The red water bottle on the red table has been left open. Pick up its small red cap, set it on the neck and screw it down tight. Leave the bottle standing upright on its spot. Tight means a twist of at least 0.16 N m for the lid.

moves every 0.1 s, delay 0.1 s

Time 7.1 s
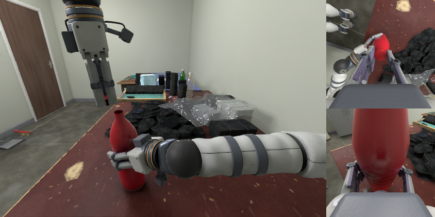C521 R471569337433542562565492576071e576538292 L465523331505600507458496591031e470488264

hold
L506502503
L511504506e497501504
L513508507e496501504
L511510506e496499501
L507513504e499499499
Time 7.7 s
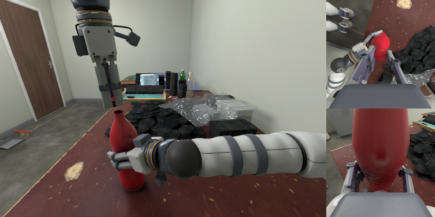C521 R471569337433542562565492576071e576538292 L469525333505600507458496591031e469489265

L503512502e501498497
L501513501e503499497
L500511500
L500506500
L500502500
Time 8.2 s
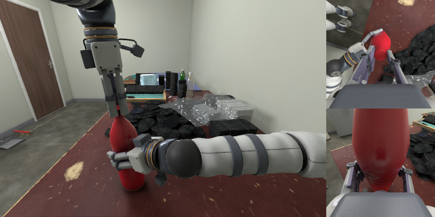C521 R471569337433542562565492576071e576538292 L470531334505600507458496591031e470488264

hold
hold
L500501500500505500500
L500502500500514501500
L500502500501528502500
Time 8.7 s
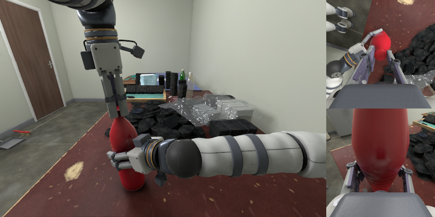C521 R471569337433542562565492576071e576538292 L471531334506600507462496592031e470488264

L500502501503542503500
L500502500503553504500
L500502500503558504500
L500502501503560504500
L500502501504561504500
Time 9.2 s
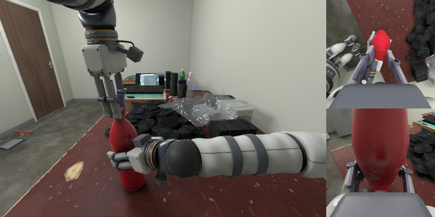C521 R471569337433542562565492576071e576538292 L471532334506600507540492591031e467487264

L500502500504562504500
L500502500503561504500
L500502501503561504500
L500502501503561504500
L500502500504561504500
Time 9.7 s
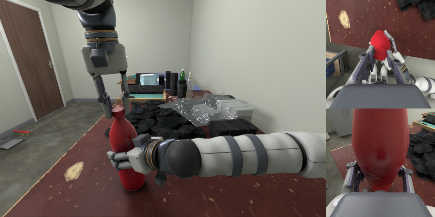C521 R471569337433542562565492576071e576538292 L471532334506600506599494510031e467487264

L500502500504561504500
L500502500503561505500
L500502500503560505500
L500502500503561504500
L500502500503561505500
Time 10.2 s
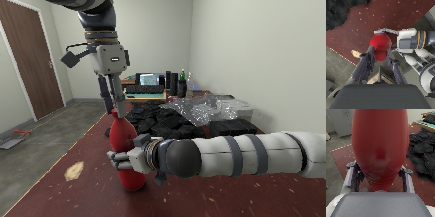C521 R471569337433542562565492576071e576538292 L471532334506600507559502419031e467487264

L500502500503561505500
L500502500503561505500
L500502500503558504500
L499502500503551504500
L499502500503543504500
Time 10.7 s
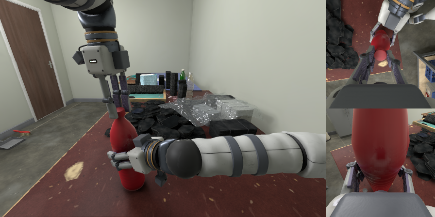C521 R471569338433542562565492576071e576538292 L471532334506600506462508408031e467487264

L500502500502534503500
L500502500502527503500
L500502501501522502500
L500502501501519502500
L500502501501517502500
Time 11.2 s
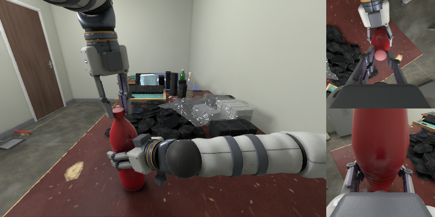C521 R471569338433542562565492576071e576538292 L471532334506600506422509439031e468488264

L500502500501513502500
L500503500501509501500
L500502500501506501500
R500500500500500500500 L500500500500500500500
hold
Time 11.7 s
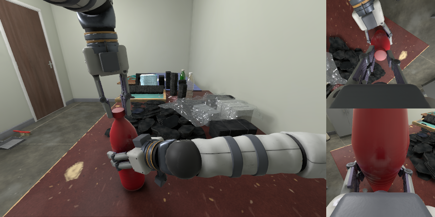C521 R471569337434542562565492575071e576538292 L471532334506600507412509453031e468487263

hold
hold
hold
L500500500500502500500e503502501
L500500500500505500500e507504502
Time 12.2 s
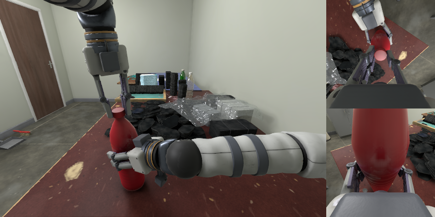C521 R471569337433542562565492576071e576538292 L471532334506600506413509452031e469488263

L500500500501508501500e507504501
L500500500500499500500e498499500
hold
hold
hold
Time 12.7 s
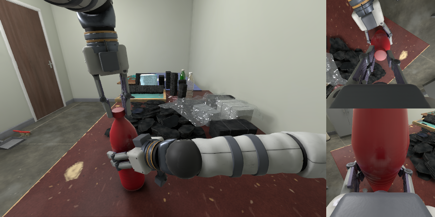C521 R471569337433542562565492576071e576538292 L471532334506600506412509454031e469488264

hold
L500500500500499500525
hold
hold
hold
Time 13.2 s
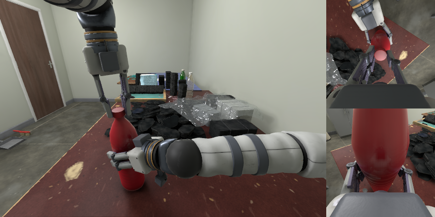C521 R471569337433542561565492576071e576538292 L471532334506600506412509453031e469488264

hold
hold
L500499500500499500524
L500493499500497500500
R500500500500500500500 L499486499500494500540
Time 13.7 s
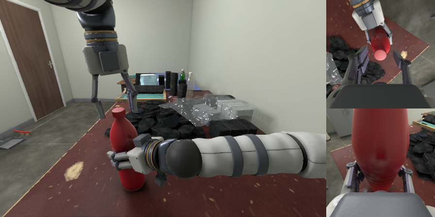C521 R471569337433542562565492575071e576538292 L471532334506600506413509452077e469488264

R501500501499500501500 L498480498499492499540
R503500503498499501500 L498476498499490499500
R504500504497499502500 L499476498499489499500e485499507
R504501504497500503500 L499478499499489499500e484500508
R503501503497500503500 L499484499499490499500e488501507
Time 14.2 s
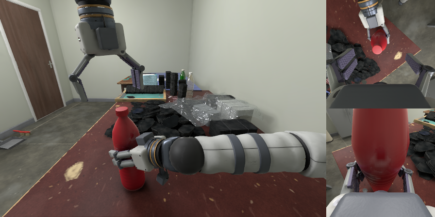C521 R472569338432542560565497576071e577538291 L470521333506600506421509439120e466488265

R502500503498500502533 L499489500499492499500
hold
L500499500500498500500
R500500500
hold
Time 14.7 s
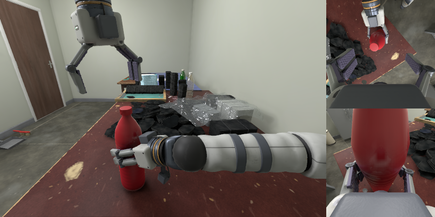C521 R473569339431542559565500576082e579539291 L470518333506600506428509431120e462488268

L500500500
R501500499500500500515
R507496494
R514491488
R524485479
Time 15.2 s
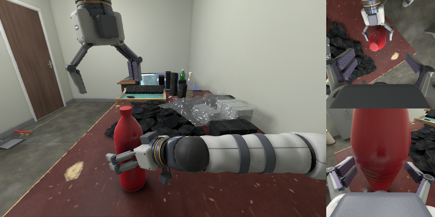C521 R475568338431542559565500576120e580539291 L470517333506600506428509431120e462488268

R532481474
R535479471
R532481473
R523485480
R515490487
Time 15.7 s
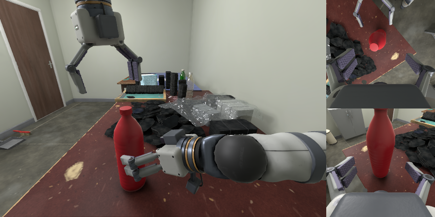C521 R488560326431541559565500576120e595533282 L470517333506600506428509432120e462488268

R507495494
hold
hold
hold
hold
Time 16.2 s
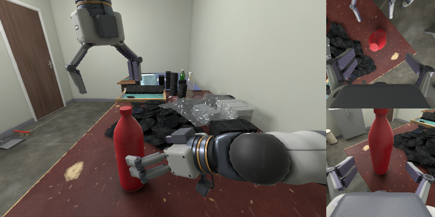C521 R492558323431542559565500576120e599531279 L470517333506600506428509432120e462488268

hold
hold
hold
hold
hold
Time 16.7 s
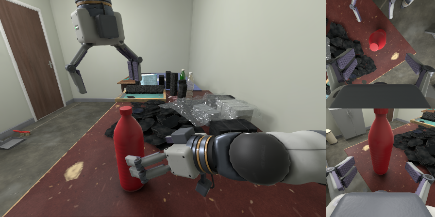C521 R492558323431542559565500576120e599531279 L470517333506600506428509432120e462488268

done
